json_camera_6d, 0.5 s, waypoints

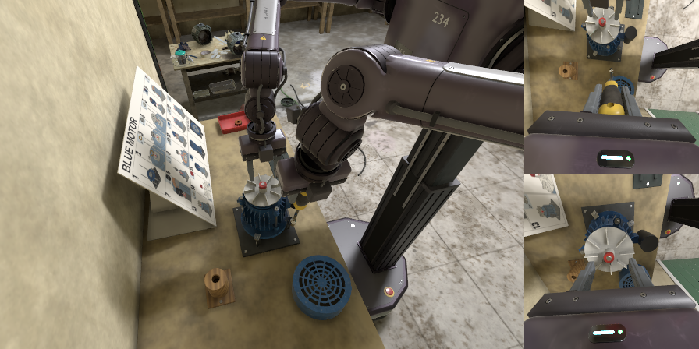R 5 -4 742, 5 73 69, 97 -19 14, 58. L 79 39 534, -3 44 90, 97 -21 14, 33. Base. Camera 821, -3 -66 -75
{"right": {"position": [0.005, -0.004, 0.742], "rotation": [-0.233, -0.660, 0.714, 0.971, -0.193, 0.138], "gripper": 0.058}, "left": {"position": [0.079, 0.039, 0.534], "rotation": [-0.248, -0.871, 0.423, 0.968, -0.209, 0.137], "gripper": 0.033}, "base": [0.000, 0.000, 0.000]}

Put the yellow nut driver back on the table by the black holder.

{"right": {"position": [0.033, -0.098, 0.717], "rotation": [-0.175, -0.163, 0.971, 0.969, -0.201, 0.141], "gripper": 0.058}, "left": {"position": [0.069, -0.024, 0.597], "rotation": [-0.220, -0.965, 0.143, 0.970, -0.202, 0.132], "gripper": 0.000}, "base": [0.000, 0.000, 0.000]}
